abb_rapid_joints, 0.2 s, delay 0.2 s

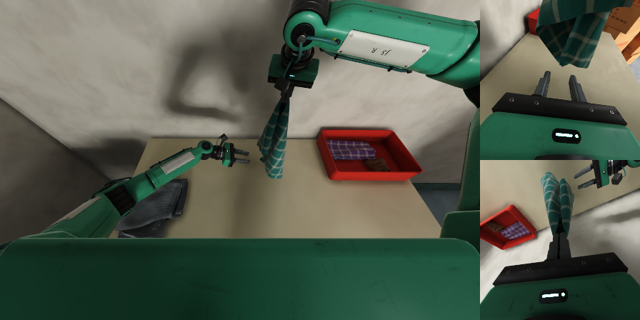R joints 104 36 -87 111 -93 96 -90, 568 -137 523, 29 -8 -95, 27 96 0, 2. L joints 40 25 -63 77 115 -42 -79, 603 -33 167, 7 -93 -36, -100 -8 1, 39. Torso joints 836. Base. Head 0 54. Camera 129 0 817, 58 0 -82, 0 -100 0
T_ROB_R: MoveAbsJ [104.4,36.3,-87.4,111.1,-93.0,96.3,-90.3], vmax, fine, tool0;
T_ROB_R: g_MoveTo 2.0;
T_ROB_L: MoveAbsJ [39.8,24.9,-62.9,76.5,115.0,-41.8,-79.3], vmax, fine, tool0;
T_ROB_L: g_MoveTo 39.0;
Set_torso [836.2];
Set_base [0.0,0.0,0.0];
Set_head [0.0,54.5];

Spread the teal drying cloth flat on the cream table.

T_ROB_R: g_MoveTo 1.8;
T_ROB_L: MoveAbsJ [39.8,25.0,-62.9,76.6,115.0,-41.8,-79.3], vmax, fine, tool0;
Set_base [0.1,-0.1,0.0];
Set_head [-0.1,54.5];
